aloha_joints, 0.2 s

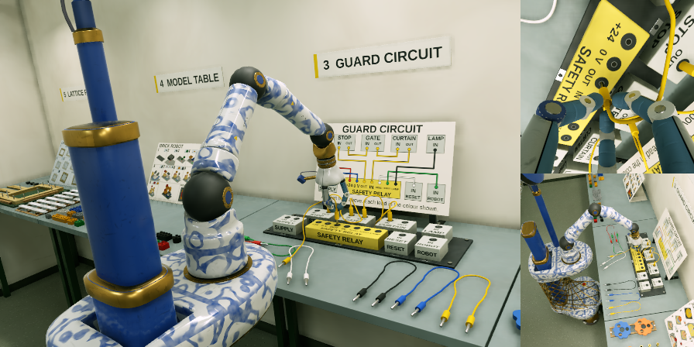R joints -16 43 -21 91 22 41 -16, 614 15 854, 16 0 -99, 99 3 16, 13, tips 0 -14 147, 13 8 147, -13 7 147. Torso joints 500. Base. Camera -553 -697 1322, 73 64 -24, 63 -77 -12
[-0.287, 0.747, -0.373, 1.586, 0.381, 0.713, -0.279, 0.09, 0.000, -0.014, 0.147, 0.013, 0.008, 0.147, -0.013, 0.007, 0.147, 0.500, 0.000, 0.000, 0.000]

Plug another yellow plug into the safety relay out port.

[-0.285, 0.745, -0.371, 1.593, 0.382, 0.708, -0.283, 0.02, 0.000, -0.008, 0.144, 0.005, 0.003, 0.143, -0.005, 0.003, 0.143, 0.500, 0.000, 0.000, 0.000]
